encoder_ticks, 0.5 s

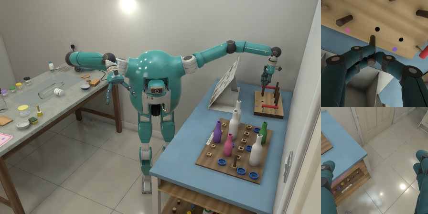R joints 115 88 -74 119 -95 60 -46, 532 -201 348, 72 27 -65, 35 -94 0, 126, tips 0 -75 146, 12 74 147, -12 74 147. L joints 101 132 -107 58 -68 95 -57, 90 773 174, -3 -10 -99, 100 -3 -3, 3, tips 0 9 146, 12 -8 146, -12 -14 147. Torso joints 466. Base. Camera 1784 -77 1037, -86 5 -51, 7 100 -1
3359,3054,1206,3402,969,2727,1530,126,0,-75,146,12,74,147,-12,74,147,3198,3553,829,2712,1269,3125,1396,3,0,9,146,12,-8,146,-12,-14,147,466,0,0,2048

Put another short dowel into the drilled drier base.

3359,3053,1206,3402,968,2727,1530,126,0,-75,146,12,74,147,-12,74,147,3216,3542,780,2701,1292,3090,1385,0,0,5,145,12,-8,146,-12,-8,145,466,0,0,2048
